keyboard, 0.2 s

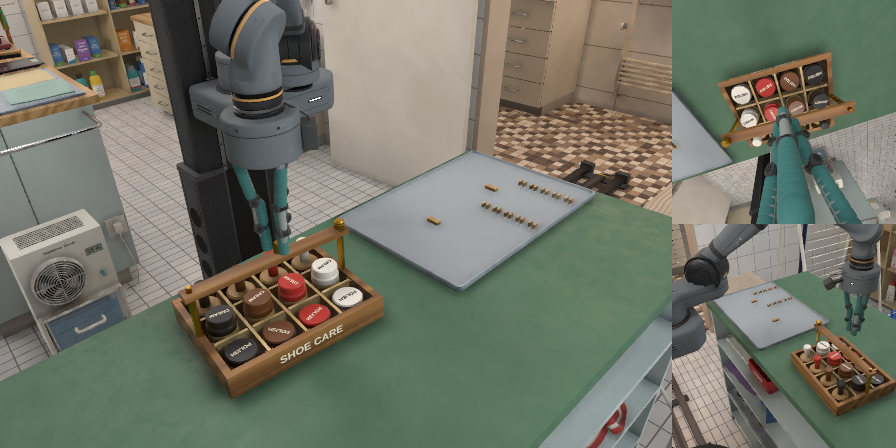R -107 425 644, 1 100 0, -44 1 -90, 17. Base. Camera 602, -3 53 85, 100 5 0

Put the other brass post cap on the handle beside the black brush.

> a44 r15 s16 x9
